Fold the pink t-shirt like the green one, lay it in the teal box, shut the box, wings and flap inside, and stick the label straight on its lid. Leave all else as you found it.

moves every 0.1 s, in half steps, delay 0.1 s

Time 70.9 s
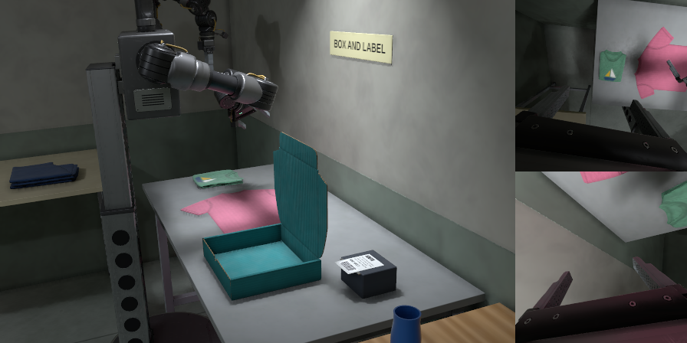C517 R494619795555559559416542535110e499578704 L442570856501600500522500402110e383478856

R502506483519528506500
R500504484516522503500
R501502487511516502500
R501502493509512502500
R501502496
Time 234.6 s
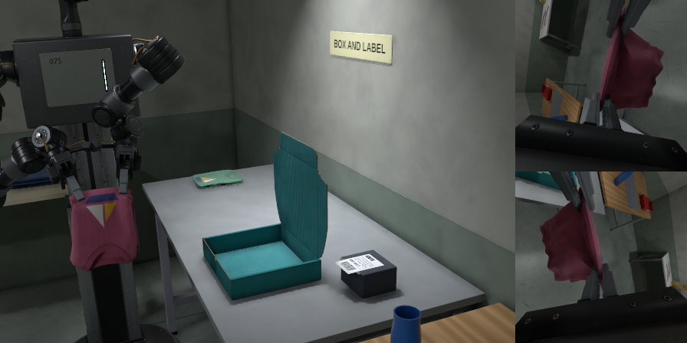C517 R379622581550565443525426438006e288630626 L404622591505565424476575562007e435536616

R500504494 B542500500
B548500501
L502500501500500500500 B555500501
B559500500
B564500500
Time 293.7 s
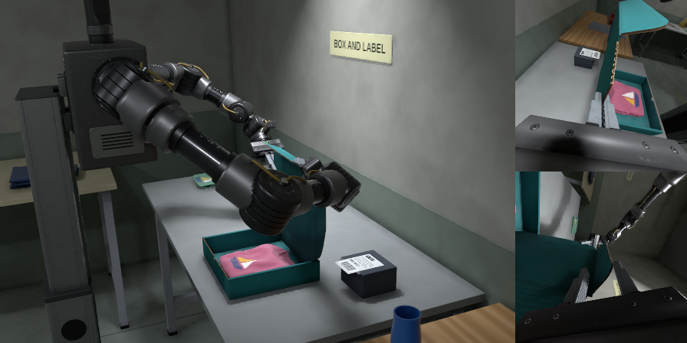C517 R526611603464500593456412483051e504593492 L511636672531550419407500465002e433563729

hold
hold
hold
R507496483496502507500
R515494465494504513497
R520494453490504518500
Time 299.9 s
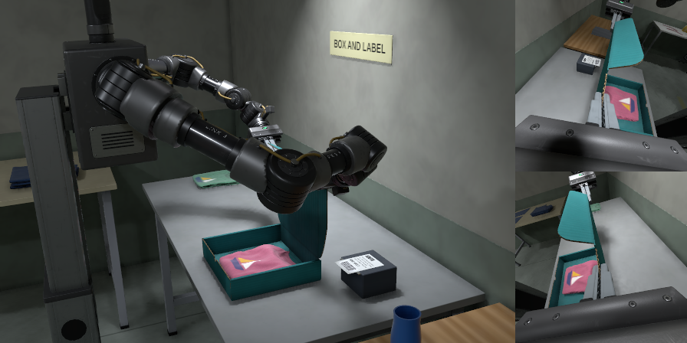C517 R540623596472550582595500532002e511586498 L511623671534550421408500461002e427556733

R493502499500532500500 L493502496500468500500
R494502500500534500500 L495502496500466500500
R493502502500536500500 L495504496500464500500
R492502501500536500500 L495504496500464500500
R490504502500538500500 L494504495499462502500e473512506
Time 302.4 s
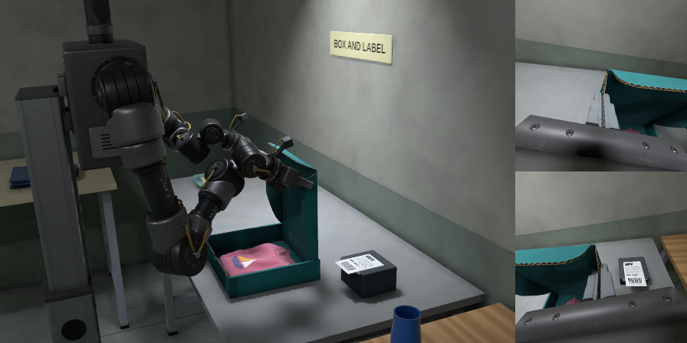C517 R532623598574550545552500415002e451635526 L507623664585550516519500402002e423609706

hold
R503496503500494500500
R504496501501486498500e552482407
R504496498501480498500e580464376 L503500497
R501500496501476498500e594446378
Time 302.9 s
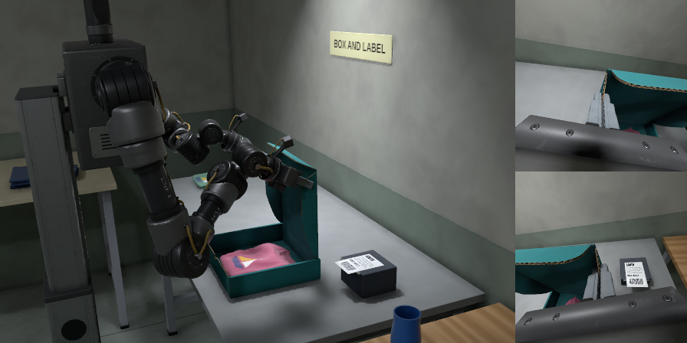C517 R532623599573550547554500416002e455634518 L506623664585550516519500402002e422609706

R501500493500474500500
R500502494500472500500
R503500497500466500500
R504500498500462500500 L500500503500498500500
R504500495500460500500
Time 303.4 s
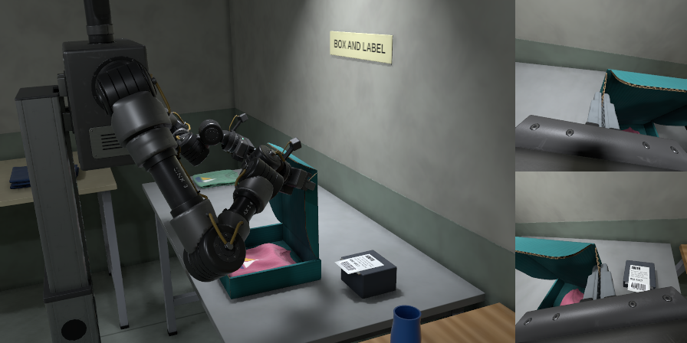C517 R533623597560550563573500431002e476619494 L507623664585550516518500402002e422609706

R505500494500462500500
R505500494500462500500
R505500497500464500500
R505500497500466500500 L502502501
R504498498500474500511
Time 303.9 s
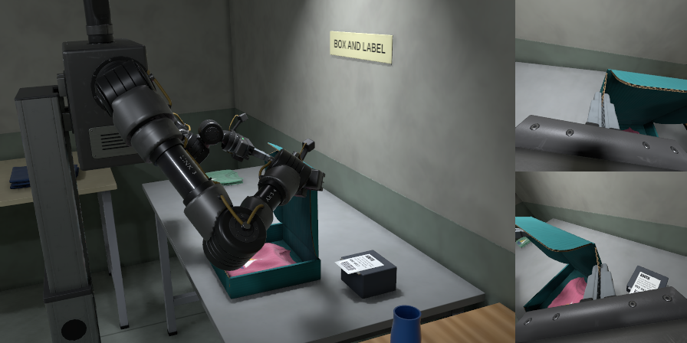C517 R535623596538550578590500456002e487608486 L507623664585550516519500402002e423610705

R504498498500486500500
hold
hold
R498500499
R498500496500500500500
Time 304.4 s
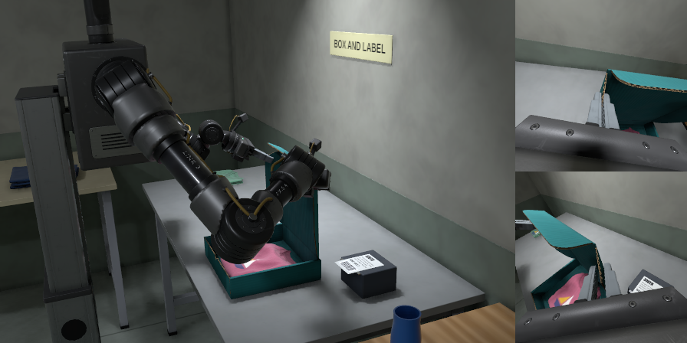C517 R535623595525550583596500471013e490605485 L507623664585550516519500402002e423610705

R500500494
R498500493
R498500493
R498500496
hold
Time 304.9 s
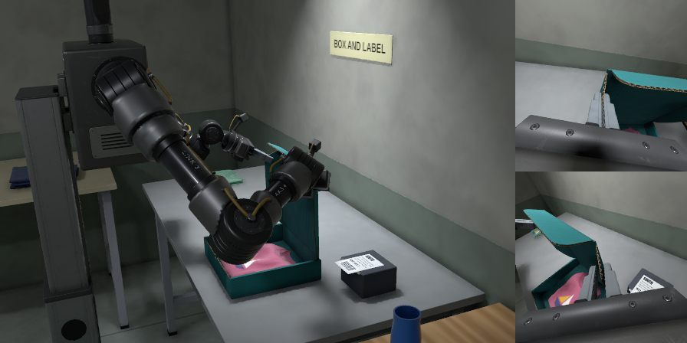C517 R535623594525550583596500471013e489604484 L507623664585550516519500402002e423610705

R500500500500500500495
R500500500
R500500500500500500495
R500500500500500500497
hold
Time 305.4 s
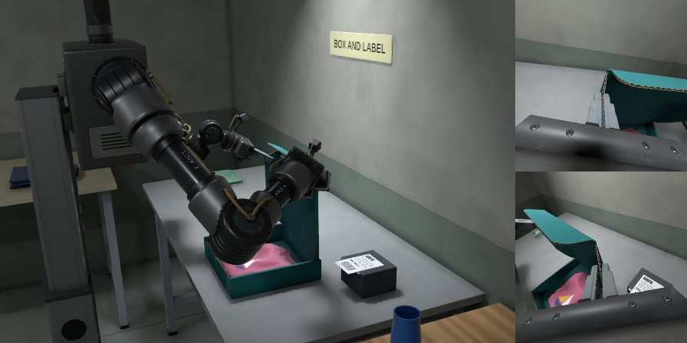C517 R535623594525550583596500471006e489604483 L507623664585550516519500402002e423610705

hold
hold
R496500502500508500500
R495500503500518500497
R493500505500528500500
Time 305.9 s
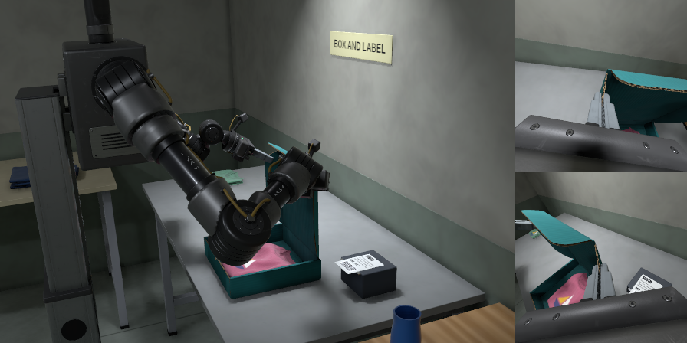C517 R535623594529550582595499467002e489605483 L507623664585550517519500402002e423610705

R492500506500534500500
R493500508500536500500
R493500508502538501500
R495500509502538501500
R494498510502540501500
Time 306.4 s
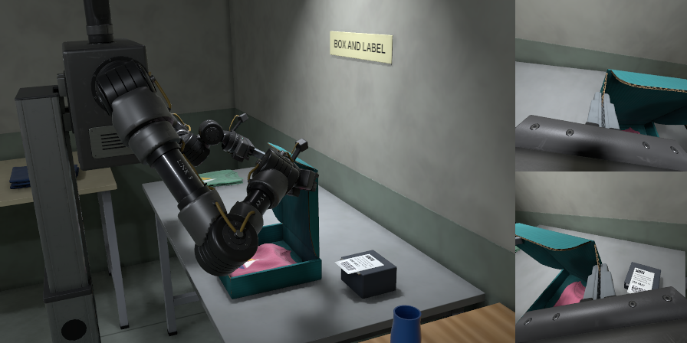C517 R533623595552550570580499441002e482613488 L507623664585550517519500402002e423610704

R495498512501536498500
R497496513501532498500
R496496510503528500500e392574599
R496496507503524500500e386564618
R498498506503520500500e397548630
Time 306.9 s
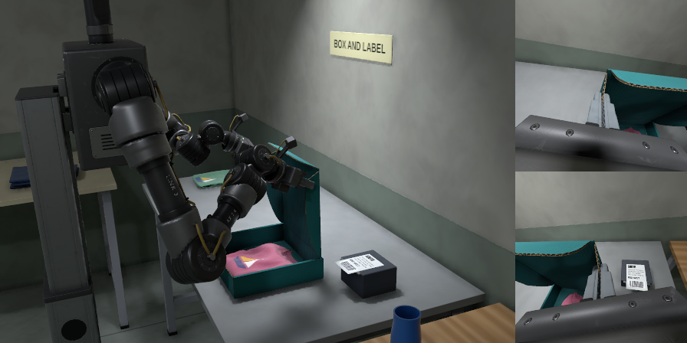C517 R533622597570550552560499420002e463629506 L507623664585550517520500402002e423610704

R496502505502518501500
R496504502502512501500
R496504502502506501500
hold
hold
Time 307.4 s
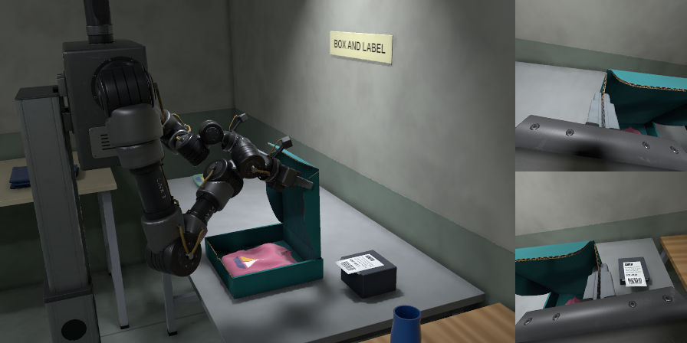C517 R532623598574549545552500414002e447636528 L507623664585550517519500402002e423610704

hold
R495500506500498500512 L500500494500502500512
R492500512500496500518 L499500489500504500518e492502503
R490502515 L500500484500506500500e486504504
R492500515500494500510 L503498484500508500506e484496512
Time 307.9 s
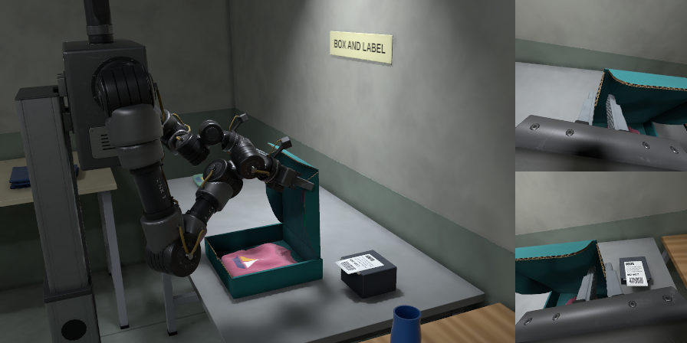C517 R531623599574550546553500415016e447636528 L507623663585550516518500402021e423610705

R494496516501488498500e521496457 L507492483500512497500e488464548
R494498513500482500506e543488421 L502496483500518497506e486426583
R489500512500478500500 L499500480500522500500e487412587
R486504509500478500506 L493506481499524502506e488416575
R484504510502474501500 L492504482499526502500e492420564
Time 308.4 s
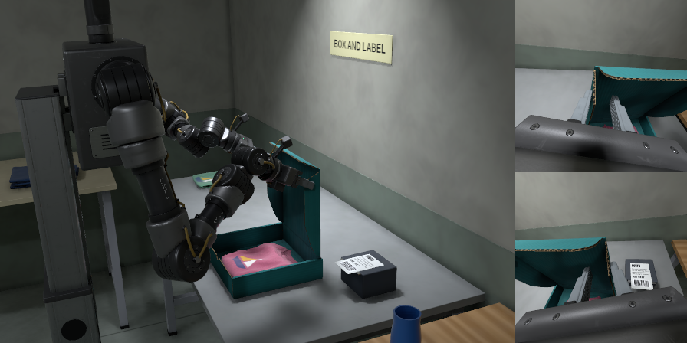C517 R530623602568549554562499422040e454634517 L508623660587549506506501400040e419600717

R482504511502470501506 L489504485499530502506e492424554
R486504507499468502500e583454442 L491502486499532502500e492434543
R486502507499466502505 L492502488499532502505e490442536
R486502504499466502500 L492502488499534502500e488452529
R487502502502466501506 L491502489499534502506
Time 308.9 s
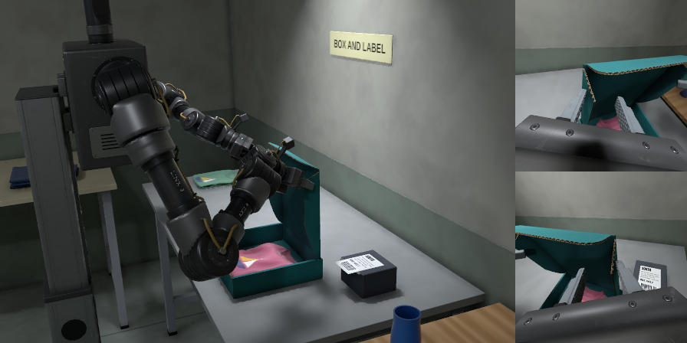C517 R528623602556550566577499436053e471625502 L506623658586549488486501401053e417584729

R487502502502468501500 L489502491499532502500
R486502501502468501506 L487502491499532502506
R484502500500468500500 L487502491499532502500
R484502500500468500506 L487502491500532500506
R483502498499466502500 L485502490500532500500
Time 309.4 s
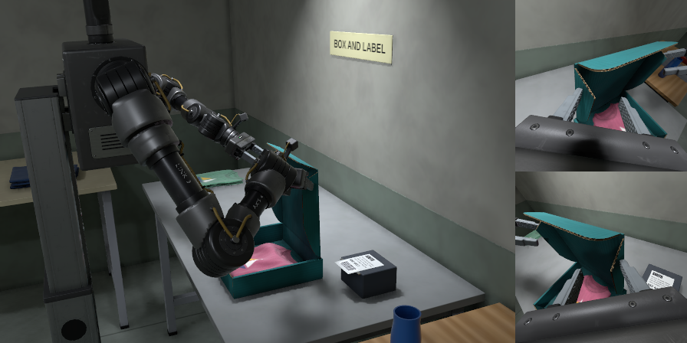C517 R524624601537550578590499457066e479617493 L503623656580550466461500408066e413575734

R483502495500466503506 L484500491500532500506
R483502495502468501500 L484500491500532500500
R481502494502468501506 L483500493498532499506
R478502494500470500500 L481500491498530499500
R480502496500476500500 L482500490498524499500
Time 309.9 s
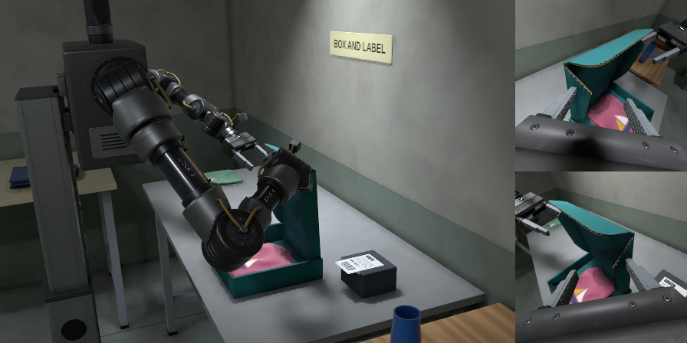C517 R520624599514550585599500484085e485611488 L498624655567550446437500422086e410570736

R486502501 L489498491
R492500503502492501500
L502498494501504498500
L504498495
hold
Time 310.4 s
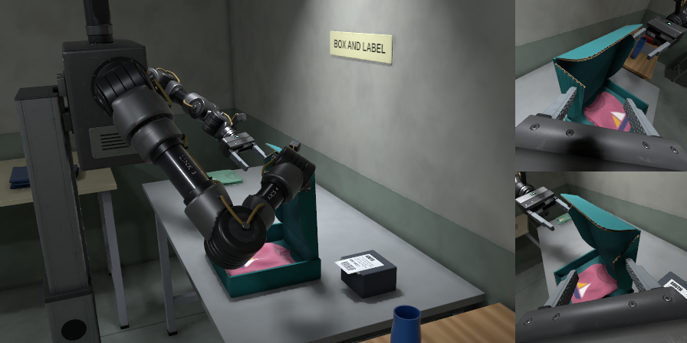C517 R518625598507550586600500492085e486609486 L496624654563551441431500427086e409569737

R499498504501498498500 L504498498498502499500
hold
L503498497
hold
hold
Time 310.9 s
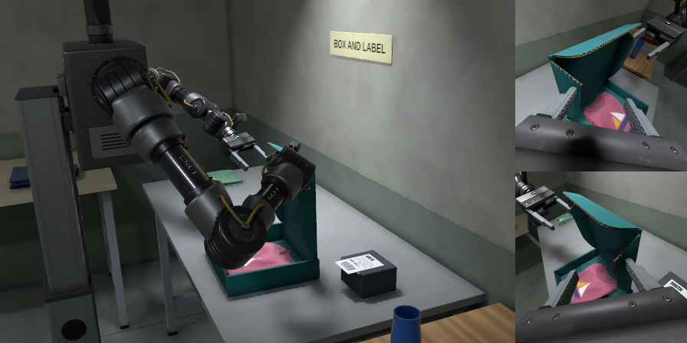C517 R518625598507551586600500492085e486609486 L496624655562551440431499428086e409569737

R500498506
R500498506503498500500 L504498498500502497500
R501496498506494500500 L502498504497506495500
R504496493510490498500 L498498511494510492500
R506496490513488498500 L495498517491514492500
R506498487514488499503 L494498519489516491500
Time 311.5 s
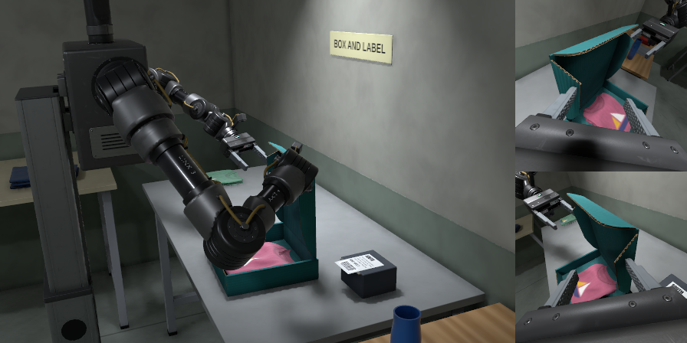C517 R518624597504548588600500495085e486608485 L496624656561548437429500430086e407569737

R506498487516488500500 L494498519488516489500
R508496485516488500500 L495500517488516489503
R508496485516488500500 L498500514488518489500
R509498487516488500500 L499500513488518489500
R511500488518486500500 L502500513485516490500
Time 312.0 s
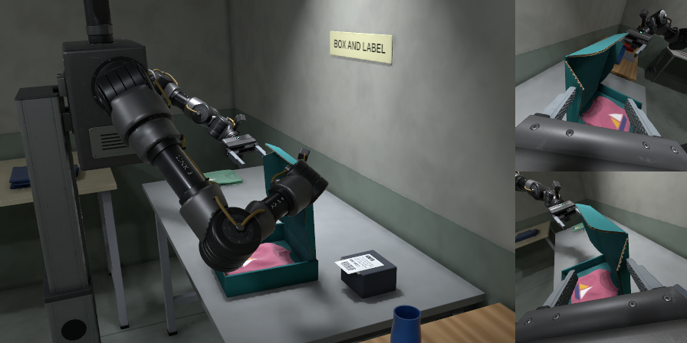C517 R520624593494536593600500507088e484608482 L494624661554535424419500442089e404570738

R515500489520486502504 L508500515485514490503e514510493
R515502492519486503500 L515500516484512491500e522514490
R518500497519488503500 L521500516484512491500e526518488
R520500502519488503500 L522502511482512490500e530526484
R522500506519488503500 L525500508484510488503
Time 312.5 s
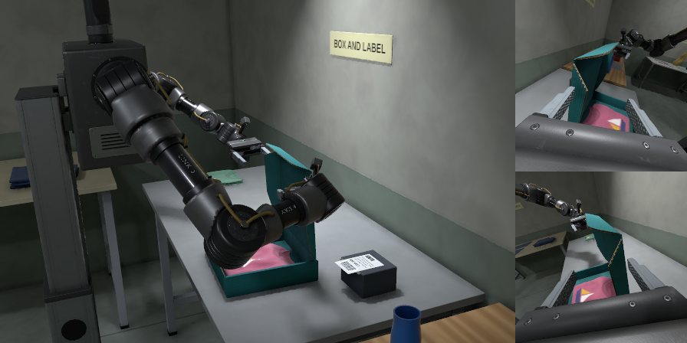C517 R524624591483520596598500518092e486607484 L497624664547520414412500452092e408573736

R524500513517490502500 L527500505485510490500
R525500517517492502503 L529500504487508491500
R525500517514492502500 L531500504487508491500
R522500517513494501500 L527500500490506494500
R515498510 L517500499493504496500
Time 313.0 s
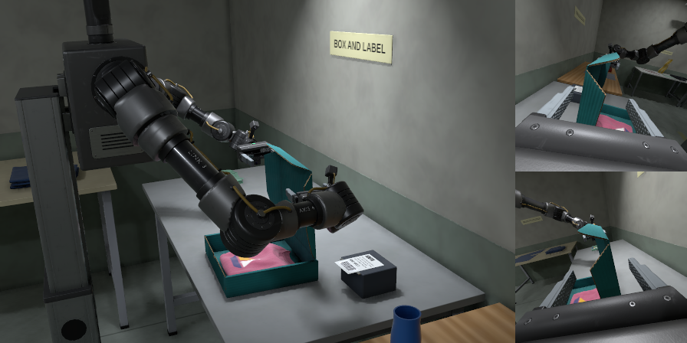C517 R530624594474505596597498526095e494606493 L504624665540506409409502460095e416580731

hold
hold
hold
hold
hold
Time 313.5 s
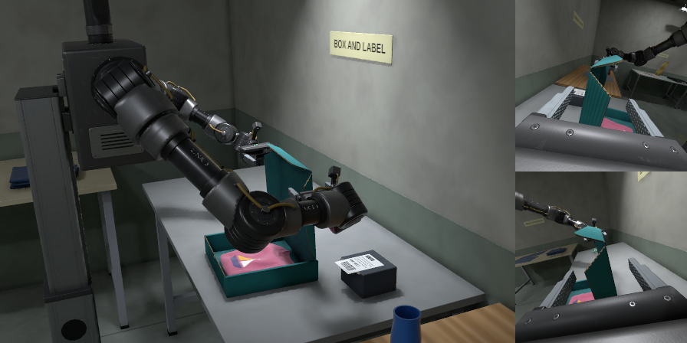C517 R531624595474503596596498526095e496605495 L506624665540503408408502461095e419582729

hold
hold
R498500511 L506500490
R496500523503502500500 L514500478500502497500
R495500530504504498500 L519500472498504496500
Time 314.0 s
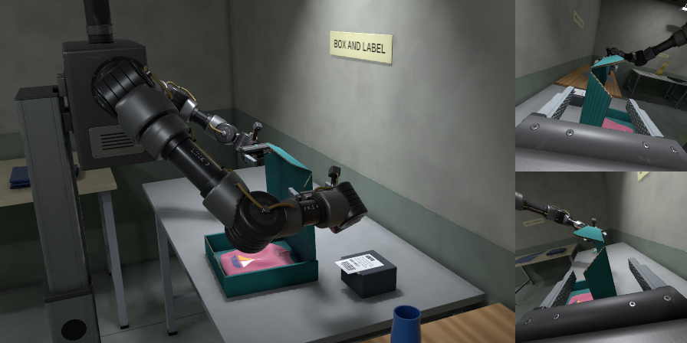C517 R531624596474503596596498526095e496605496 L507624664540503408408502461095e419582728

R496502531504504498497 L521500473498504496497
R496500531504504498500 L522500472498504496497
R496500529 L521500473
R496500529503504497500 L519500472498504499500
R496500529503504497500 L518500473498504499500
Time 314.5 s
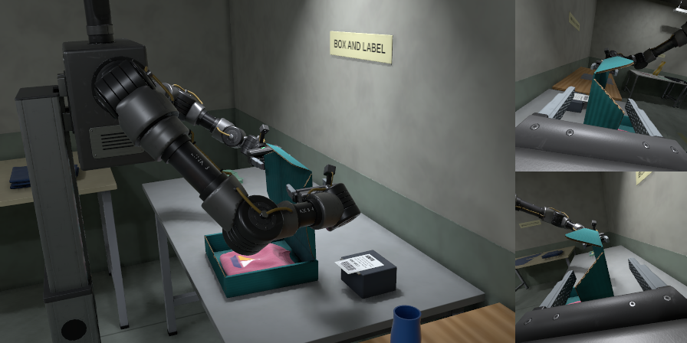C517 R530624603476501597597496524095e494609500 L511624658537501407407504463092e426585724

R491502529 L514500472
R488500526 L507500471500500497500
R486500519 L501500477
R485500514 L499500483
R487500512 L498498487
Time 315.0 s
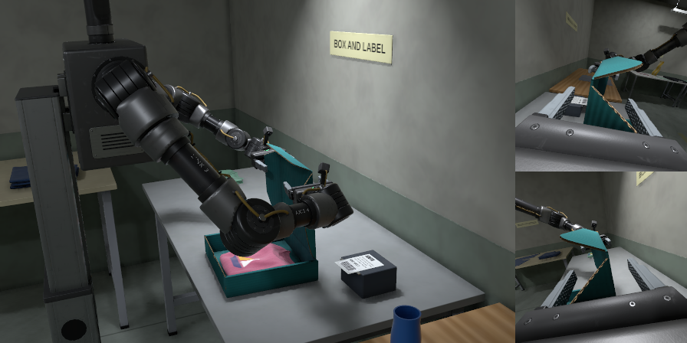C517 R527624610478500598597494522092e493611504 L514624651535500406407506465092e429587721

R487500512 L499500486
R488500514 L500500484
R488500516 L500500484
R490500518 L502500483
R490500518 L503500484
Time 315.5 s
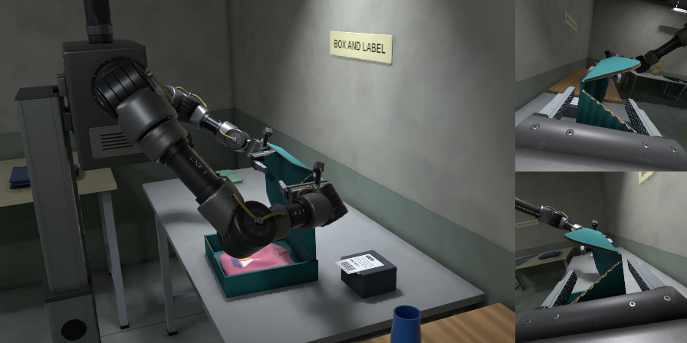C517 R524624613478500598597494522092e491613505 L514624648535500406407506465092e430587720

R491500519 L503500484
R493500517 L503500487
R494500519 L503500487
R494500516 L504500490
R498500511 L502500491
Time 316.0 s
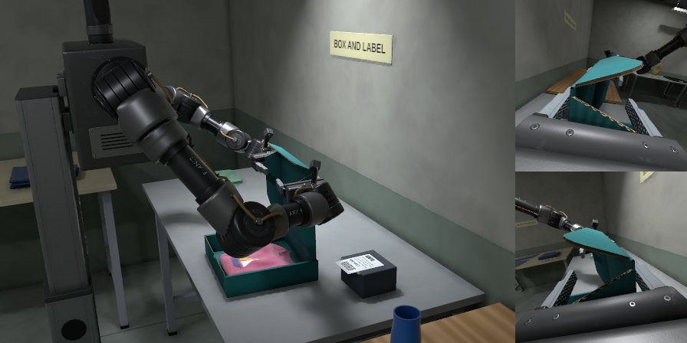C517 R523624617478500598597494522092e490614508 L515624644535500406406506465092e431588719

hold
hold
hold
R499500502502502501497 L500500500500500500497
hold
R499500502500500500500 L500500500500500500497
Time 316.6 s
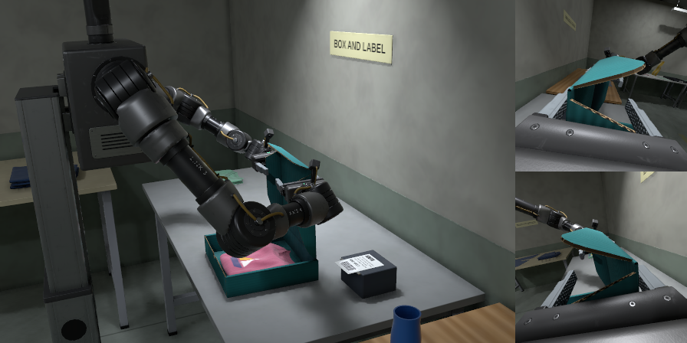C517 R522624618478500598597495522092e490615508 L515624643535500406406506465089e431588719

R502500501500500500497
L501498498500500500497
R500500500501500498497
L501500498500500500497
R499500502500500500497
